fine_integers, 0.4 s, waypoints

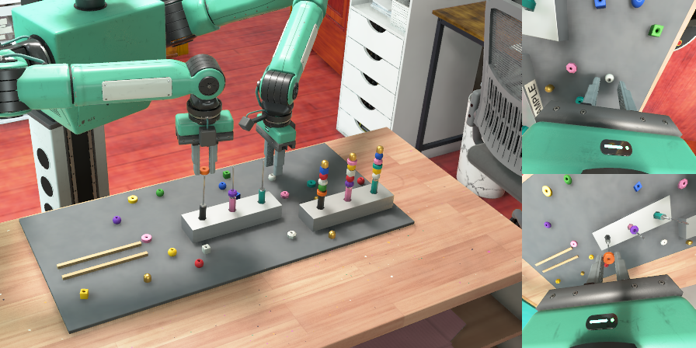R 602 -104 179, 0 0 -100, 51 86 0, 21. L 555 158 51, 0 -1 -100, -96 28 -1, 34. Camera 1613 -985 1035, -58 60 -54, 70 71 4
60209,-10436,17874,-8325,-30236,-31,2100,55504,15759,5089,18787,-25112,215,3450

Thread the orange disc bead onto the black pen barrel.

60055,-10509,14240,-8328,-30243,-43,1839,55486,15710,3968,18781,-25105,207,2850
